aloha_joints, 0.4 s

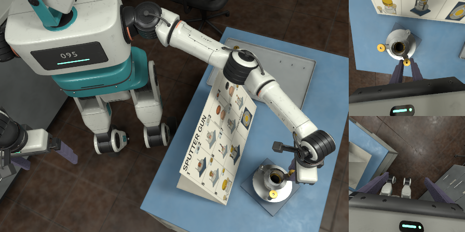R joints 117 24 -93 92 -65 97 -111, 433 -79 358, 0 0 -100, 0 -100 0, 128. L joints 69 56 -51 37 -114 93 -127, 494 630 134, 0 0 -100, -98 22 0, 24. Torso joints 337. Base. Camera 726 337 1127, -44 -6 -89, 9 99 -12
[1.197, 0.983, -0.884, 0.646, -1.989, 1.620, -2.211, 0.18, 2.036, 0.423, -1.619, 1.612, -1.140, 1.695, -1.935, 1.00, 0.337, 0.000, 0.000, 0.000]

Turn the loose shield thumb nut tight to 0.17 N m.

[1.209, 0.994, -0.931, 0.655, -1.951, 1.609, -2.831, 0.30, 2.036, 0.423, -1.619, 1.613, -1.140, 1.694, -1.935, 1.00, 0.337, 0.000, 0.000, 0.000]
